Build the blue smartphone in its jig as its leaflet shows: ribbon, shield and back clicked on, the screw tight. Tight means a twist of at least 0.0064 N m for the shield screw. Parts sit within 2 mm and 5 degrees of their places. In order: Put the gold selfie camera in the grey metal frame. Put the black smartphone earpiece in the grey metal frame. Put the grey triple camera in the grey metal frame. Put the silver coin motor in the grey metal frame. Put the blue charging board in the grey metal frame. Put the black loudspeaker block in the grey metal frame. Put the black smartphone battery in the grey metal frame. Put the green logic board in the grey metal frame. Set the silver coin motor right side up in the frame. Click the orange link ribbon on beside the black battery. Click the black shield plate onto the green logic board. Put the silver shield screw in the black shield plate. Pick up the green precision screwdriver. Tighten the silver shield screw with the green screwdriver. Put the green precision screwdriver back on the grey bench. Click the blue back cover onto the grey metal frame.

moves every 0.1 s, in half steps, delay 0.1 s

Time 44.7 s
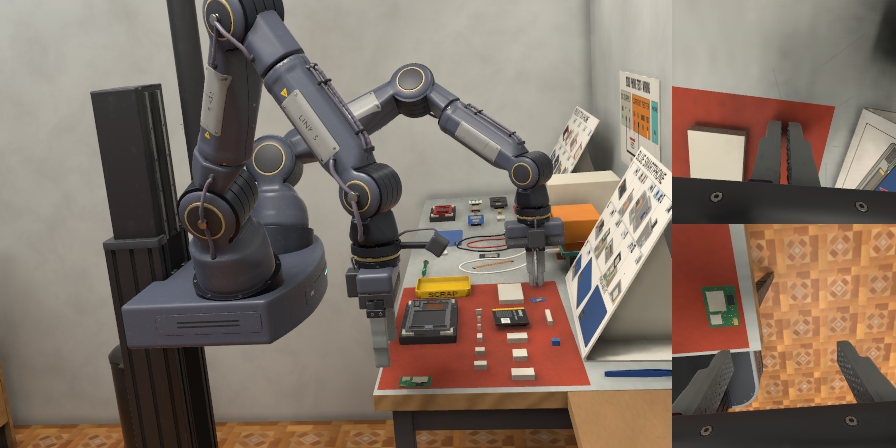C512 R509604512501600500484500401087e469481536 L591623630500600500599500488005e540523674

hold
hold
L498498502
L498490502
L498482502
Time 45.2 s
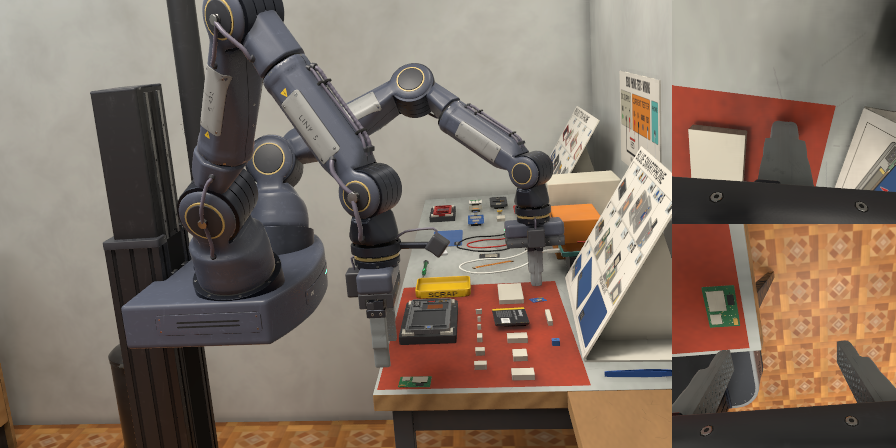C512 R509604512501600500484500401087e469481536 L590623630500600500599500488000e540523674

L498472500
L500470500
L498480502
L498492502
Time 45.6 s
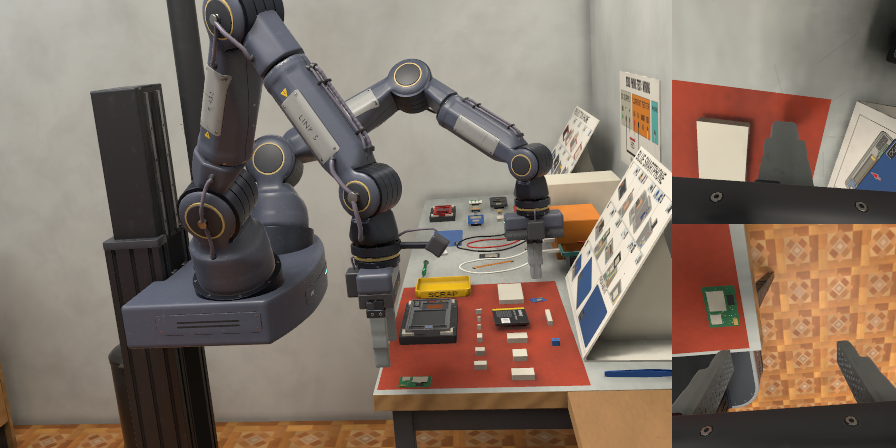C512 R509604512501600500484500401087e469481536 L590618630500600500599500488000e539520674

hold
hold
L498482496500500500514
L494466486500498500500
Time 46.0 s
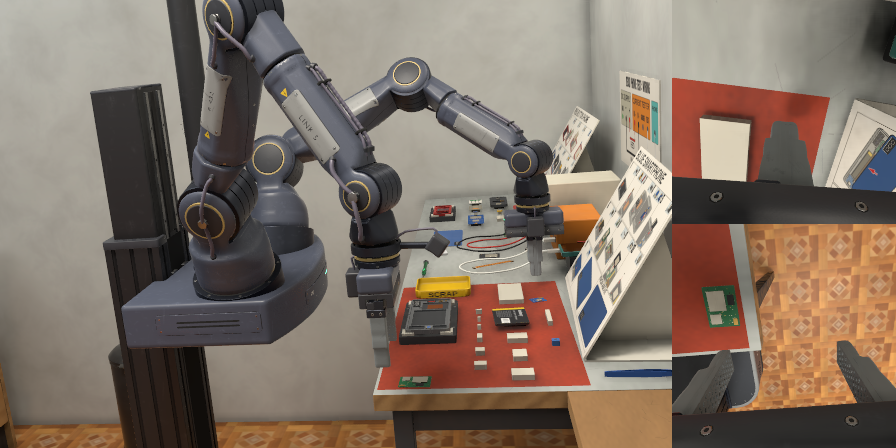C512 R509604512501600500484500401087e469481536 L590617630500600500599500488000e539520674

L486470458500490500500
L478486430500482500500
L474496414500480500500
L476500420500480500500
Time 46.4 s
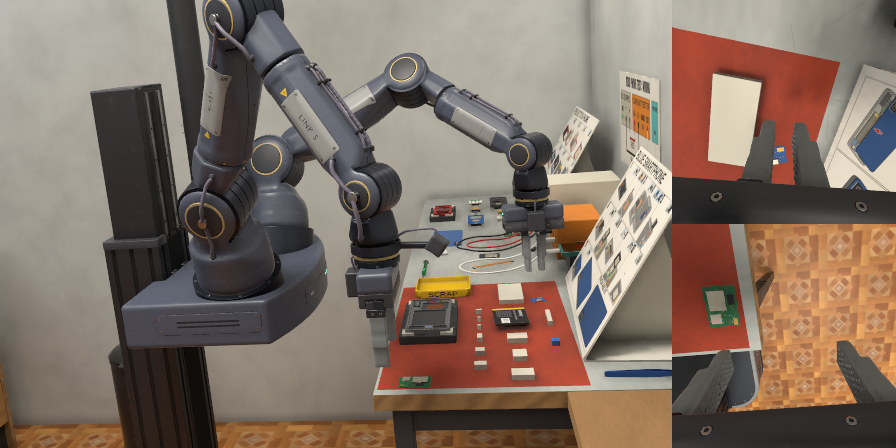C512 R509604512501600500484500401087e469481536 L588612619500600500600500497014e537517669

L482506442500486500500
L486510460500490500500
L492508482
hold
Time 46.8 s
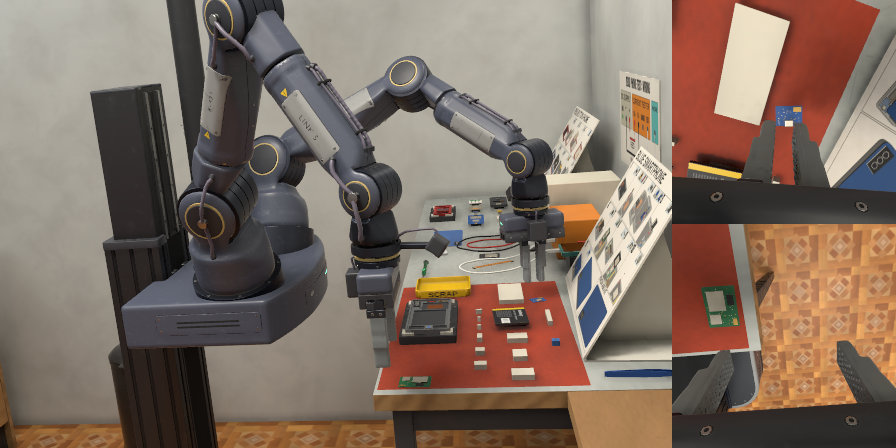C512 R509604512501600500484500401087e470481536 L584614607500600500600500506014e537519659

hold
hold
hold
L502508502500494500500
L506516502500488500500
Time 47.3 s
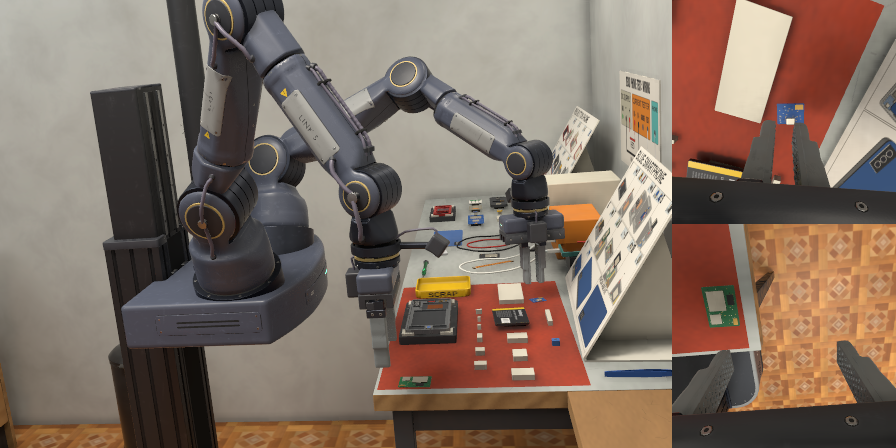C512 R509604512501600500484500401087e469481536 L584615607500600500600500507014e537519659

L508524500500486500500
L506526500500488498500e510524498
L502526502e510522500
L500522502498496500500e506516500
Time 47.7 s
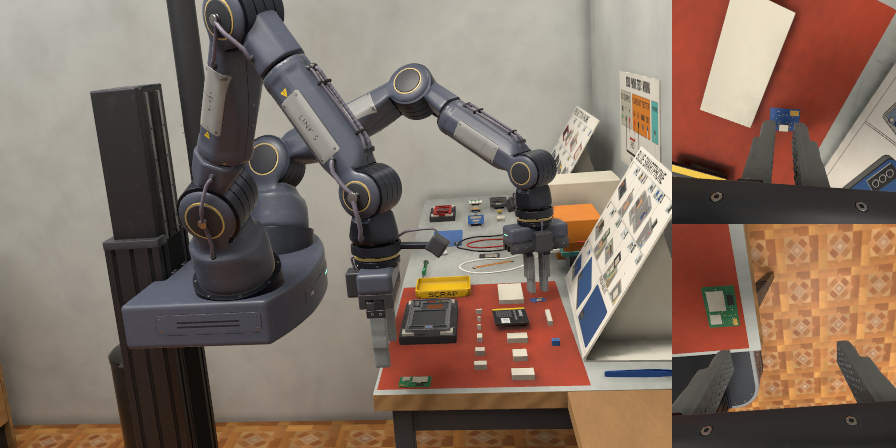C512 R509604512501600500484500401087e470481536 L586620607500600500599499515014e539523658

L498516502
L500508502500500500500
L498504502
hold
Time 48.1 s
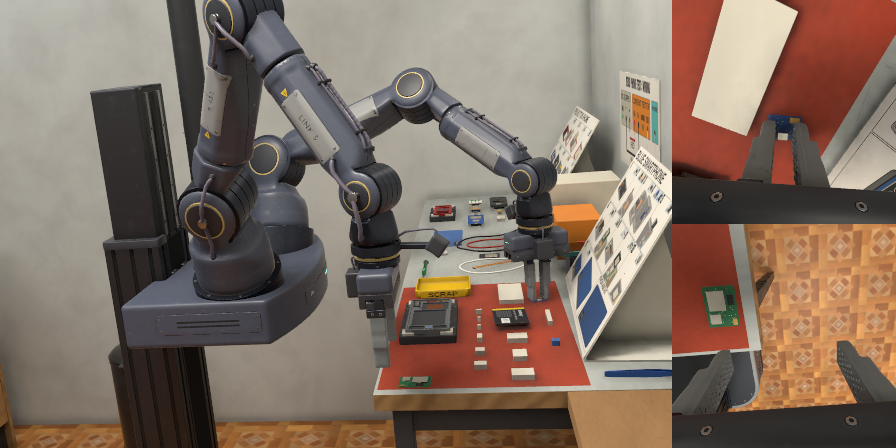C512 R509604512501600500484500401087e470481536 L586623607500600500599500516014e540525657

hold
L498498502500500500497
hold
hold
L498498500500500500497
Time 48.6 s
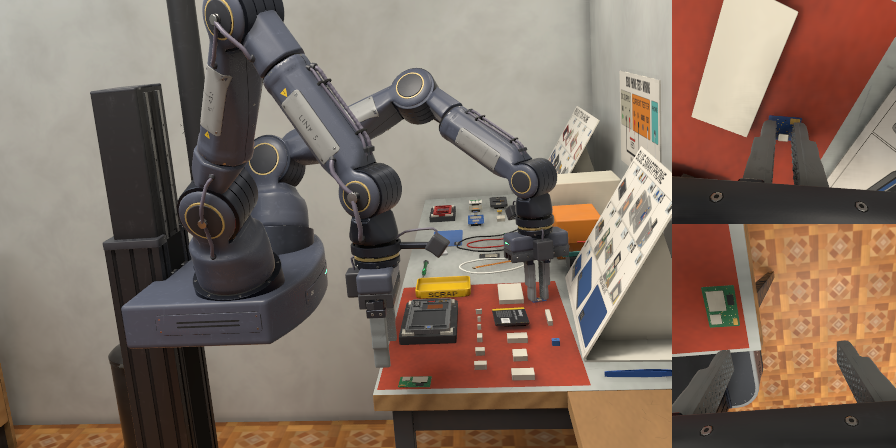C512 R509604512501600500484500401087e470481536 L586623607500600500599500516011e540525657

hold
hold
L500498502
L500490502
L498482502
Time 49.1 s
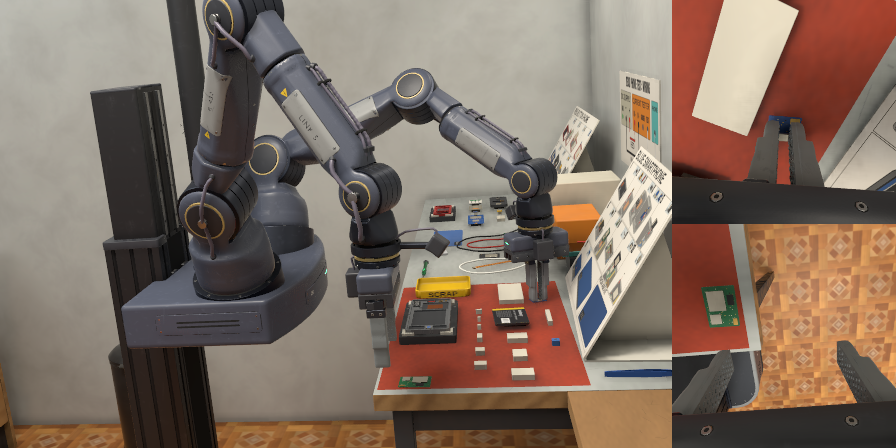C512 R509604512501600500484500401087e470481536 L586623607500600500599500516008e540525657

L498472502
L498470502
L498478502
hold
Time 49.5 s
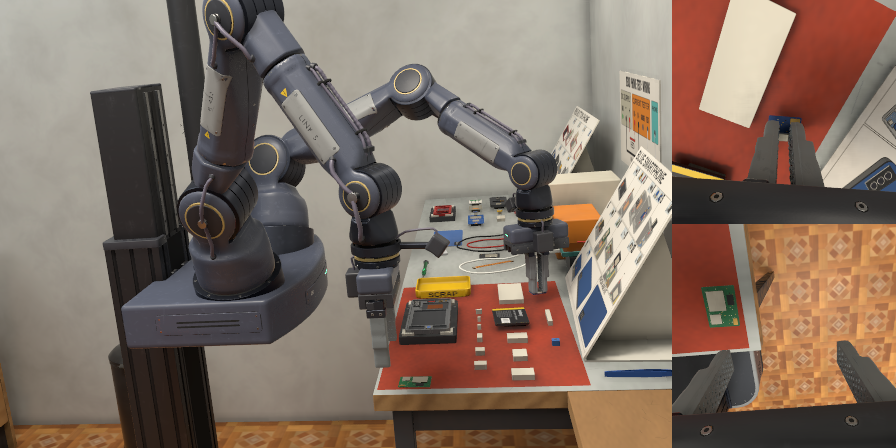C512 R509604512501600500484500401087e470481536 L586618607500600500599500516008e538522658

hold
hold
L496476500
L486456494498502500500
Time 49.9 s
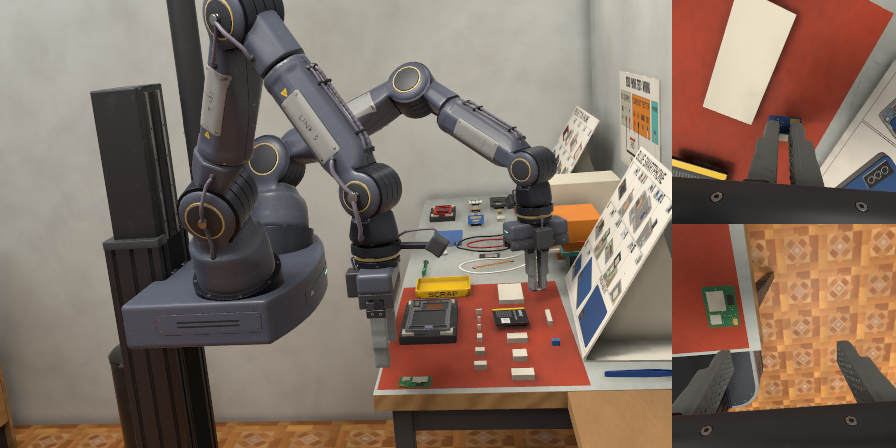C512 R509604512501600500484500401087e470481536 L586617607500600500599500516008e538522658

L456458476498506498500
L424476458500512500500
L404490446502514500500
L400496444500514500500
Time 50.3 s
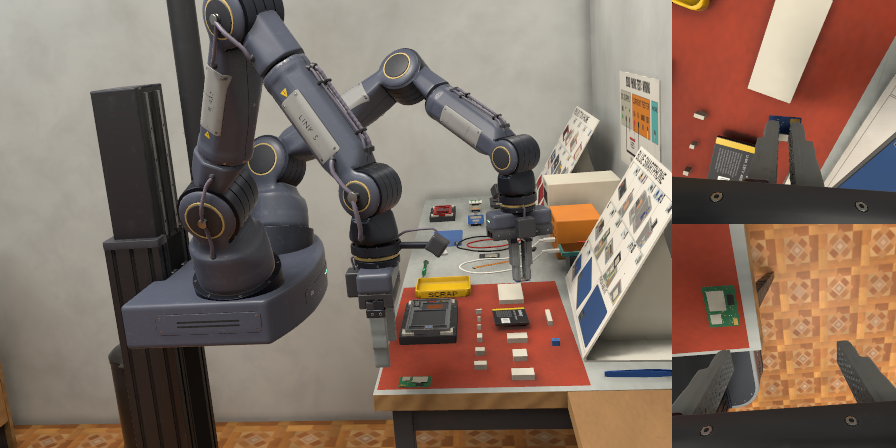C512 R509604512501600500484500401087e470481536 L575610601500600500599500510008e535514657

L394498442500516500500
L398498444500516500500
L396500442500516502500
L398498442500514502500e480490460
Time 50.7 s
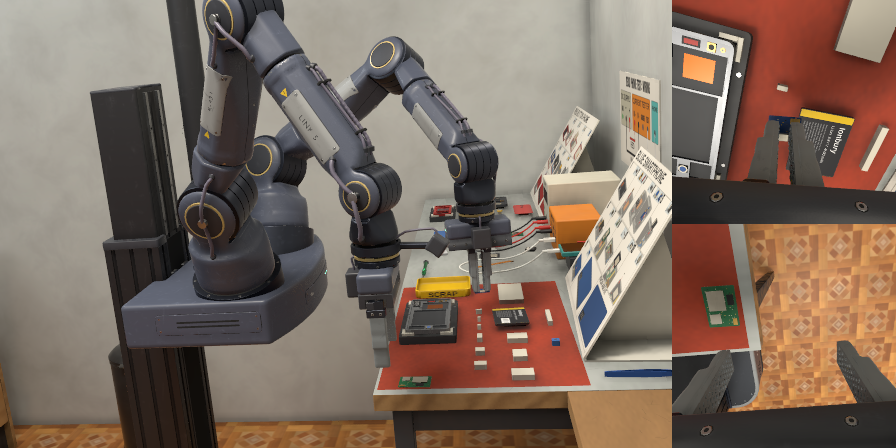C512 R509604512501600500484500401087e470481536 L554610589501600500600499499008e529508650

L396498444500514500500
L398500444500516500500
L408508450500514500500
L420516456498512502500
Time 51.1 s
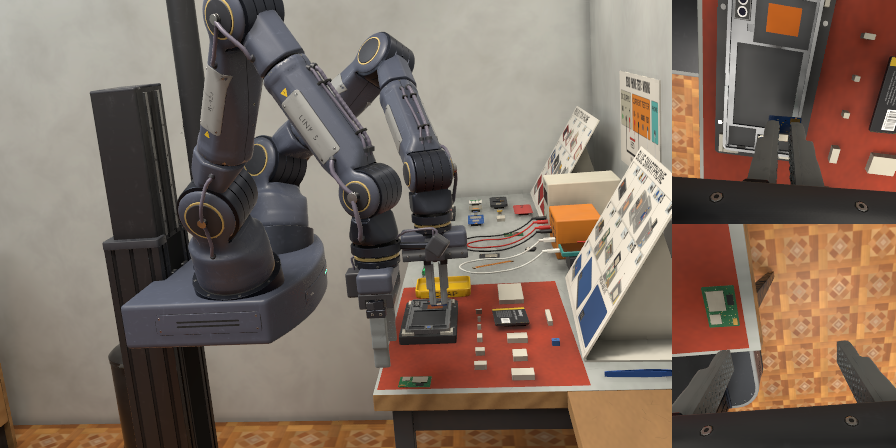C512 R509604512501600500484500401087e470481536 L533610577500600501599500488008e524506641

L450528474
L480532490
L496522500500500500500
hold
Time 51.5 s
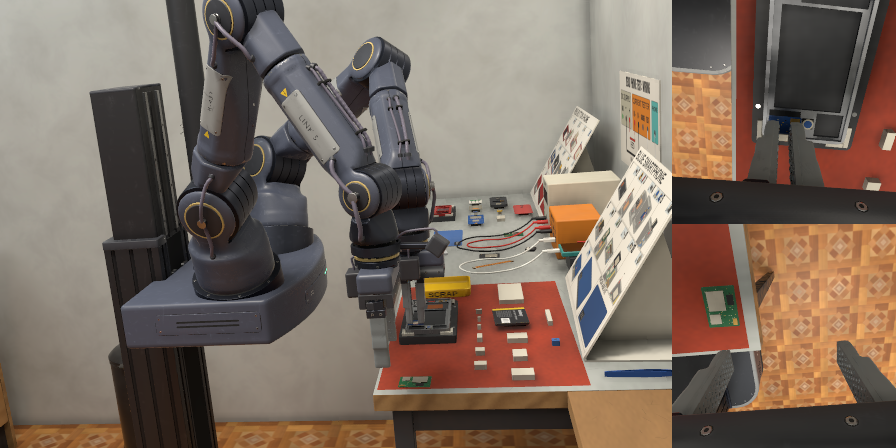C512 R509604512501600500484500401087e470481536 L524616572500600500599500485008e521508633

hold
L500498502
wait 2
L498504502
L498508502
